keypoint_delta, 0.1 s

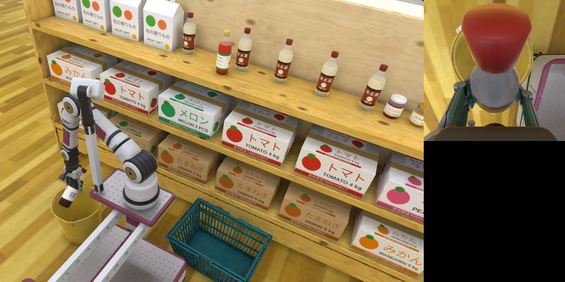R -616 1432 1289, -3 100 -5, 89 0 -46, 60. Camera 1821, 6 62 78, 100 -10 0

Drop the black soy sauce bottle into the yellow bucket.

R499522503506500497498499501
